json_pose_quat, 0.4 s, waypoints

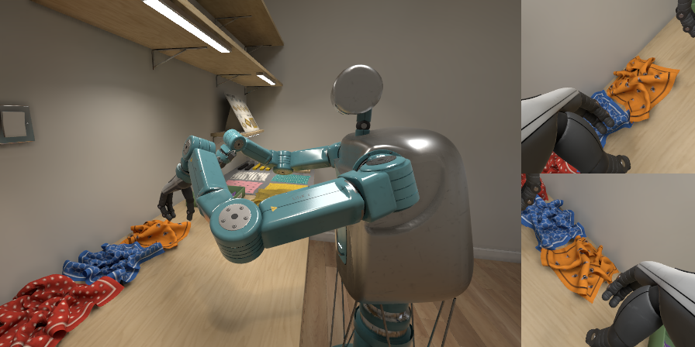R 626 -112 927, -7 4 -100, 99 14 -7, 46, tips 15 16 124, 21 77 126, 4 77 125. L 625 118 927, -8 -4 -100, -99 14 7, 45, tips 15 -17 124, 21 -77 125, 4 -77 125. Base. Camera 250 774 1220, 20 -96 -22, -98 -20 1
{"right": {"position": [0.626, -0.112, 0.927], "rotation": [0.039, -0.654, -0.755, 0.009], "gripper": 0.046, "thumb": [0.015, 0.016, 0.124], "index": [0.021, 0.077, 0.126], "middle": [0.004, 0.077, 0.125]}, "left": {"position": [0.625, 0.118, 0.927], "rotation": [0.044, 0.657, -0.752, -0.010], "gripper": 0.045, "thumb": [0.015, -0.017, 0.124], "index": [0.021, -0.077, 0.125], "middle": [0.004, -0.077, 0.125]}, "base": [0.000, 0.000, 0.000]}

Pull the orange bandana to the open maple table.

{"right": {"rotation": [0.040, -0.654, -0.756, 0.009], "index": [0.021, 0.078, 0.126]}, "left": {"position": [0.625, 0.117, 0.927], "rotation": [0.044, 0.658, -0.752, -0.010], "middle": [0.004, -0.078, 0.125]}, "base": [0.000, 0.033, 0.002]}
